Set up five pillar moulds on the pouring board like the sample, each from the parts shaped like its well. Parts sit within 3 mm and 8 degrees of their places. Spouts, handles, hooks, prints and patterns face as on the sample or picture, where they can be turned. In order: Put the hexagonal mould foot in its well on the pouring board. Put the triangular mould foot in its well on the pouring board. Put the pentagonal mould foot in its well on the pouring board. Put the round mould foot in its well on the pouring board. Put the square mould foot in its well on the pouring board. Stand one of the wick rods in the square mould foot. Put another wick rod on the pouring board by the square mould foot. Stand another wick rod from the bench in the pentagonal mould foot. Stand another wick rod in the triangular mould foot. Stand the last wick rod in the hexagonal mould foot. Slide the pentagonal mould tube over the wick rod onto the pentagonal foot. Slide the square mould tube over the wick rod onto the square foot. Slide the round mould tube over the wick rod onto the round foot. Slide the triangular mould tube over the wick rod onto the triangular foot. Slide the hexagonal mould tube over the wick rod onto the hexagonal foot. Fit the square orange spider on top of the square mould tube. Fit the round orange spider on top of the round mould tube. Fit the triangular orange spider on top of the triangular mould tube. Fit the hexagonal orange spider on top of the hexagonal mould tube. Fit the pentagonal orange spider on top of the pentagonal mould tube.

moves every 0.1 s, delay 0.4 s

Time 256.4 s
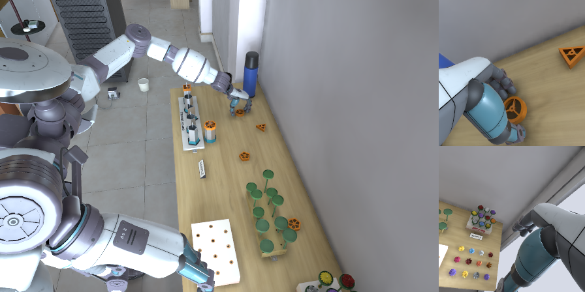C546 R477620292500600500599500488119t521486652i530630654m506630655e403648233 L530767572500600500412500453067t522486653i534398655m509398654e404658567

Lt500496500i500505500m500505500
Lt500496500i500505500m500505500
Li500505500m500505500
Lt500496500i500506500m500505500
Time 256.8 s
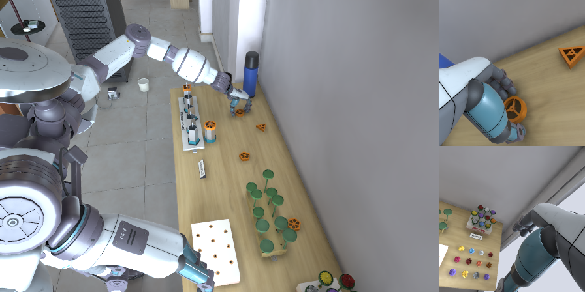C546 R477620292500600500599500488119t521486652i530630654m506630655e403648233 L530767572500600500412500453061t522483653i534401655m509401655e404658567

L500500500t500496500i500506500m500505500
L499492500i500506500m500505500
L496482500500501500500t500501500i499501500m500505500
L485472501500505500500t500495499i499503499m500501499
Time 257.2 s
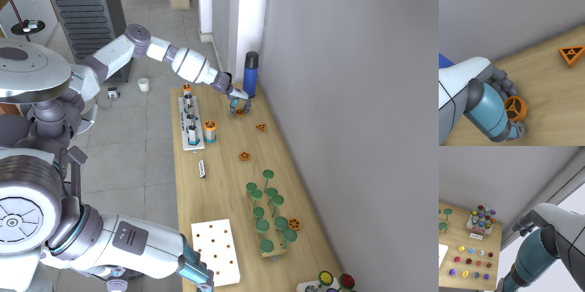C546 R477620292500600500599500488119t521486652i530630654m506630655e403648233 L530767572500600500412500453052t522479653i534407655m509407654e404658567

L471467502500509500500t500489499i499505499m499503499e460488512
L459466503500512500500t501484498i499507499m499504498e449488513
L454467502500514501500m500505498
L451470503499515501500t501485498i499509498m500507498
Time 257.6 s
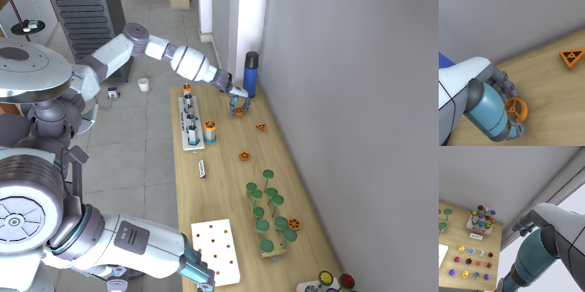C546 R478620292500600500599500488119t521486652i530630654m506630655e403648233 L529762572500600500411500454048t522480653i534410655m509411655e402657568

L451472503499515501500
L451472503499516500500
L451472502499516500500
L450472503499515501500
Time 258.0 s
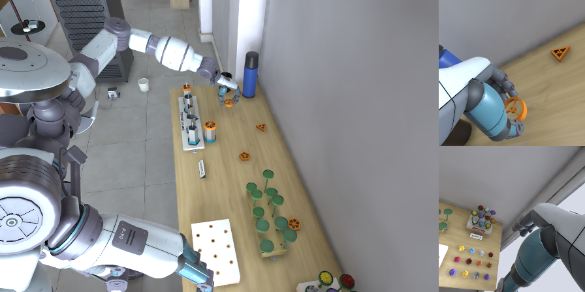C546 R477620292500600500599500488119t521486652i530630654m506630655e403648233 L512748573500600501404500471046t521477653i533411655m509410654e382653573

L450472503499515501500
L450472503499516501500e451516491
L449475503499516501500e453520489
L450482503499516501500
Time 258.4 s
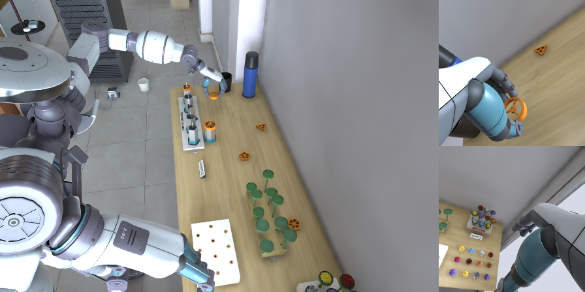C546 R477620292500600500599500488119t521486652i530630654m506630655e403648233 L491736574500600501400501493045t521477653i534412655m509411654e356657574

L453492503499515501500
L466506502499511501500
L482515501499506501500
L494513500
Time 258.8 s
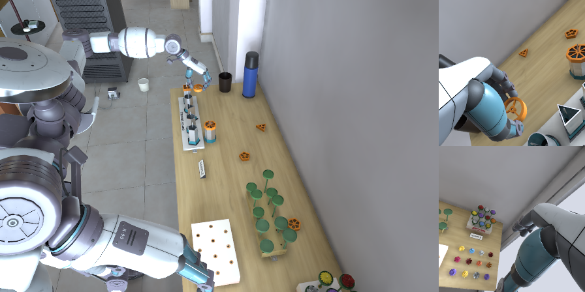C546 R477620292500600500599500488119t521486652i530630654m506630655e403648233 L470725576501600501401500515045t521477653i534412655m509411654e334664571

L499506500
hold
hold
hold
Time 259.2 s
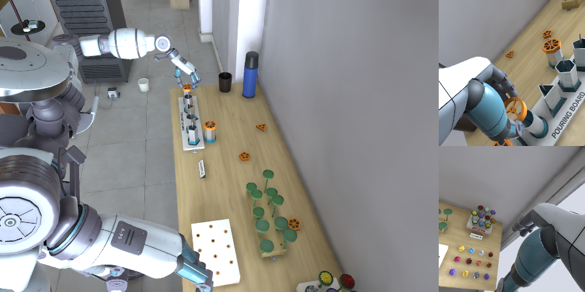C546 R477620292500600500599500488119t521486652i530630654m506630655e402648232 L458727576500600500404500528045t521477653i534412655m509411654e323668567

hold
hold
L500499500
L500499500
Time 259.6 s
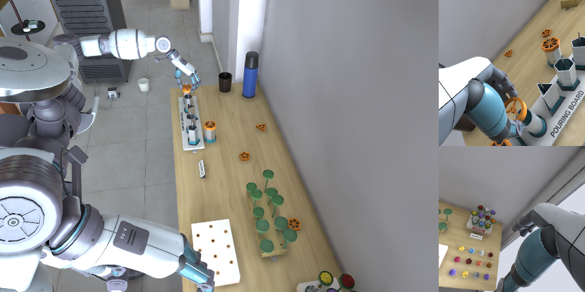C546 R477620292500600500599500488119t521486652i530630654m506630655e402648233 L458728576500600500404500528045t521477653i534412655m509411654e323668567

hold
hold
L501502500500499501500
L501503500500497501500
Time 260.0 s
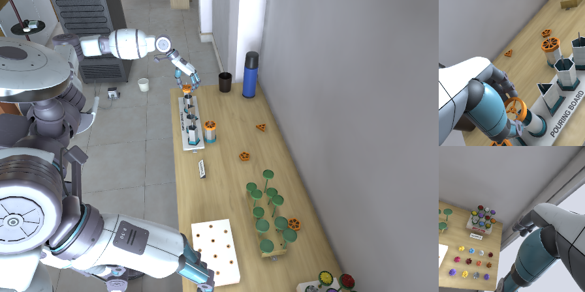C546 R477620292500600500599500488119t521486652i530630654m506630655e402648232 L458728576500600500404500528045t521477653i534412655m509411654e323668567

L501504500500498501500
L500505500
L500507500e501503500
L500510501
L500513501
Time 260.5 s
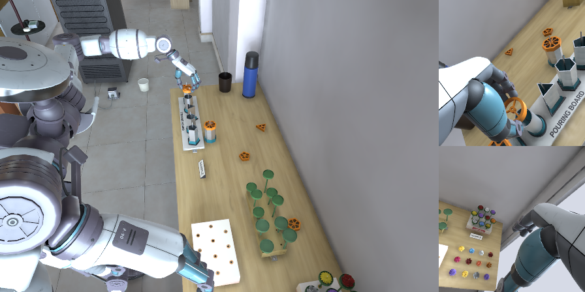C546 R477620292500600500599500488119t521486652i530630654m506630655e402648232 L458729576499600500403499526045t521477653i534412655m509411654e323668567

L500514500
L500517500
L500516500
L500513500
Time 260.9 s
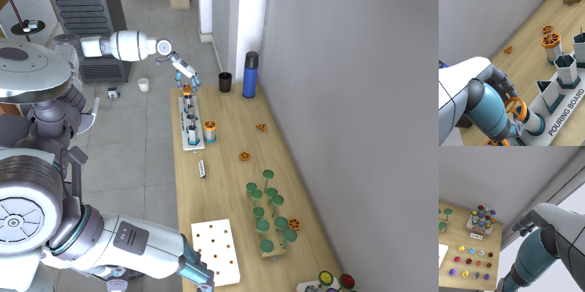C546 R477620292500600500599500488119t521486652i530630654m506630655e403648233 L458732576498600500403498526045t521477653i534412655m509411654e324668567

L499510500
hold
L500501500
Lt502484498m500506499
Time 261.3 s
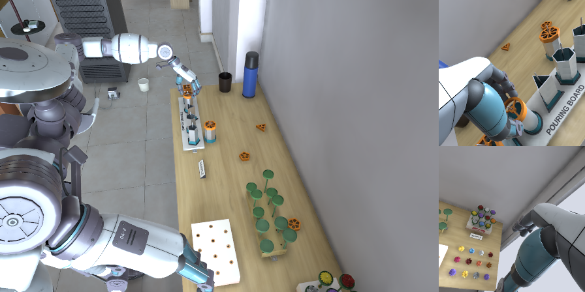C546 R477620292500600500599500488119t521486652i530630654m506630655e403648233 L458739576498600500404498526045t521477653i534412655m509411654e324667567

hold
Lt502488498i500506499m500505499
L500501500t501496500i500502500m500502500
Lt500501500i499500500m500500499
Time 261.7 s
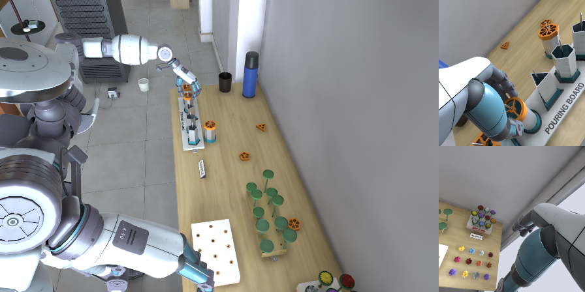C546 R477620292500600500599500488119t521486652i530630654m506630655e403648233 L458741576498600500403498526045t521477653i534412655m509411654e325667567

L500501500i499500500m500499500
Lt500501500i500499500
Li500499500m500499500
Lt500503500i500497500m500497500
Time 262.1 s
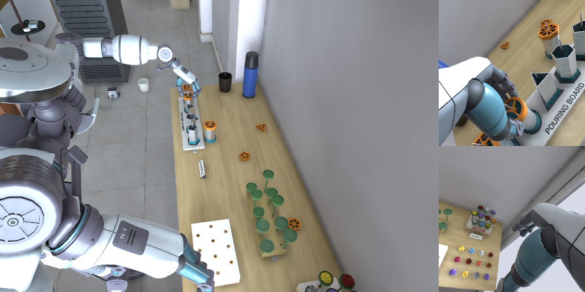C546 R477620292500600500599500488119t521486652i530630654m506630655e403648233 L458741576498600500403498526047t521478654i534411655m509410655e325667568

Lt500506500i500492500m500492500
L500499500t500508500i500489500m500490500
L500490500i500491500m500491500
L500480500t500503500e499503499
L501468499e498503499
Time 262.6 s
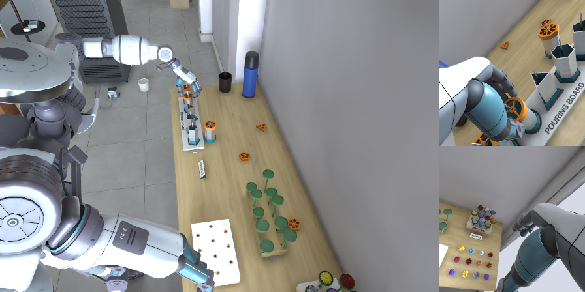C546 R477620292500600500599500488119t521486652i530630654m506630655e403648233 L458741576498600500403498526052t521481654i533408655m509408654e325667568

L503462495e501502500
L510468481500501500500e505498502
L518480466500503500500e513494505
L522493458500504500500e517494506
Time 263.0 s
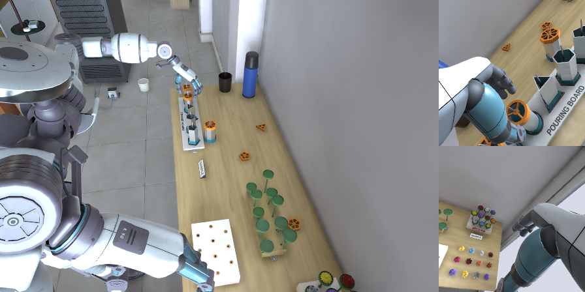C546 R477620292500600500599500488119t521486652i530630654m506630655e403648233 L458735576498600500403498526069t521487654i533398655m509398654e324668567

L522505459500504499500
L516520469500503499500
L509531481
L503531493499501499500
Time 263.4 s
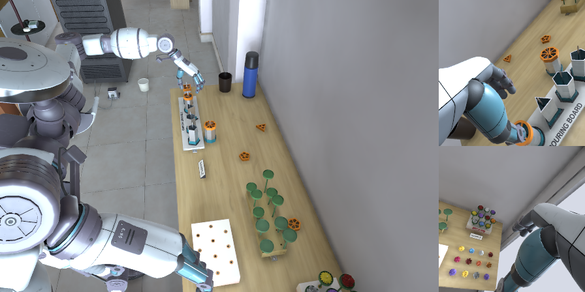C546 R477620292500600500599500488119t521486652i530630654m506630655e403648233 L463724566499600500404499529069t521487654i533398655m509397654e326667568

L501524499
L499513501
hold
hold
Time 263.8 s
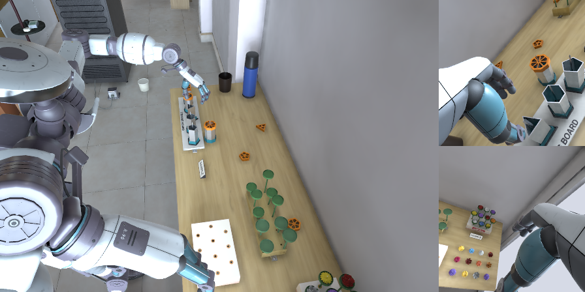C546 R477620292500600500599500488119t521486652i530630654m506630655e403648233 L469733555499600500405499532069t521487654i533398655m509397654e333664570

hold
L501501500
L501503500
L500505500
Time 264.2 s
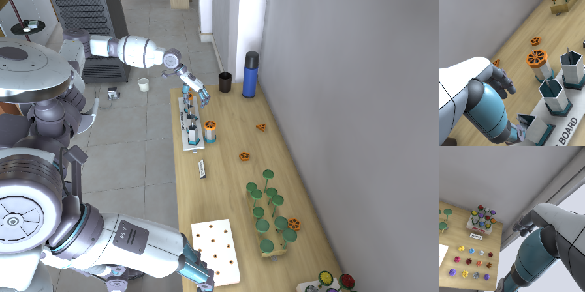C546 R477620292500600500599500488119t521486652i530630654m506630655e403648233 L469737555500600500405500532069t521487654i533398655m509397654e334664571

L500505501
L500505501
L499504501
L498505501t501499500
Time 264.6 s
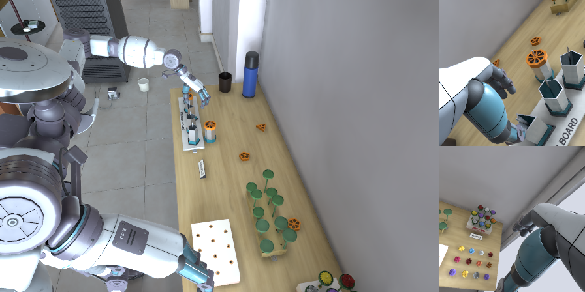C546 R477620292500600500599500488119t521486652i530630654m506630655e403648233 L469738555500600500405500532069t521487654i533398655m509397654e334663571

L498506502
hold
L499505501500500500500t501500500
hold
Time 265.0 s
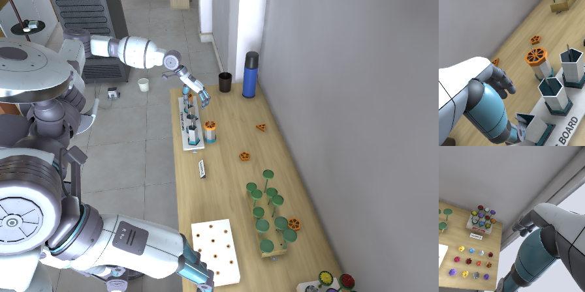C546 R477620292500600500599500488119t521486652i530630654m506630655e403648233 L469739555500600500405500532069t521487654i533398655m509397654e334663571

hold
L500501500
L500497500
L500491500
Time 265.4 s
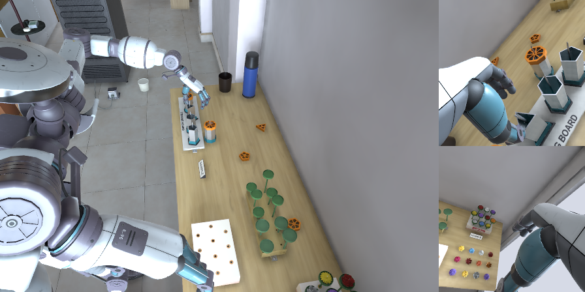C546 R477620291500600500599500488119t521486652i530630654m506630655e403648233 L469740556499600501405499532069t521487653i533398655m509397654e334663571

L500486500e494505498
L499489500e496504499
L499495500
hold
hold
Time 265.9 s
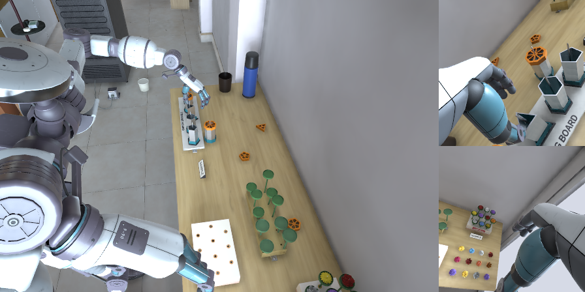C546 R477620292500600500599500488119t521486652i530630654m506630655e403648233 L469738556499600500405499532069t522487653i533398655m509397654e334663571

L501501500
hold
hold
L501501500
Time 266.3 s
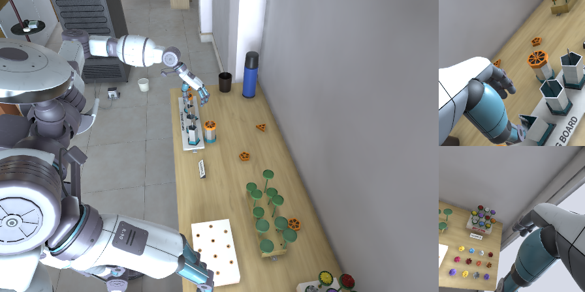C546 R477620292500600500599500488119t521486652i530630654m506630655e403648233 L468735556500600500405500532069t522487653i533398655m509397654e333664570

hold
hold
hold
hold
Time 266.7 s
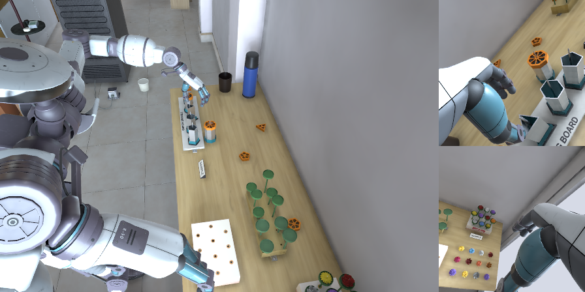C546 R477620292500600500599500488119t521486652i530630654m506630655e403648233 L469735556500600500405500532069t522487653i533398655m509397654e333664570

L499489500t500497500i500503500m500503500
L502479499500499500500i500501500m500501500
L513475497500495500500t500488499i500505499m500505499
L527478495500491500500t500498500i500502500m500502500
L541491494500487500500t500496500i500503500m500503500
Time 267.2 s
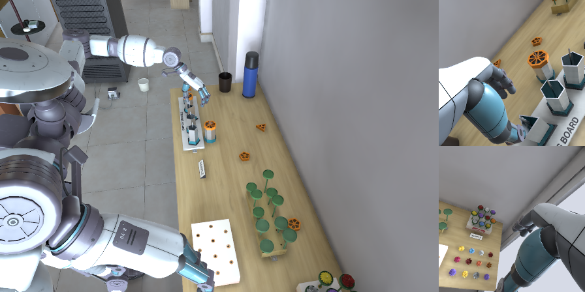C546 R477620292500600500599500488119t521486652i530630654m506630655e403648233 L469736556500600500405500532069t522487653i533398655m509397654e333664570

L549505493500483500500t499503500i501500500m500500501
L551514492500482500500i501500500
L550517492500482500500t500503500i500498500m500499500
L549518492501483499500t500506500i500495500m500496500e556485502
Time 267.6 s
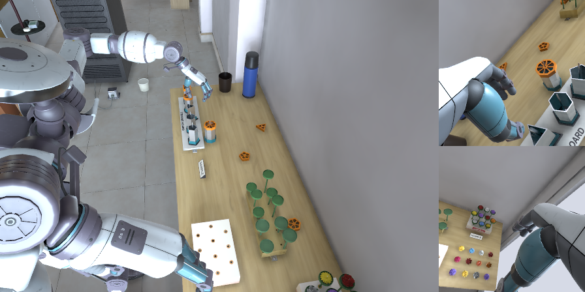C546 R477620292500600500599500488119t521486652i530630654m506630655e403648233 L474726555500600500403500526057t522479653i533402654m509401654e337662571

L549519492501483499500t500505500e557484499
L550517492501482499500i500497500
L550520492501482500500t500497500i500503500m500503500
L551519492501483499500i499502500m500502500
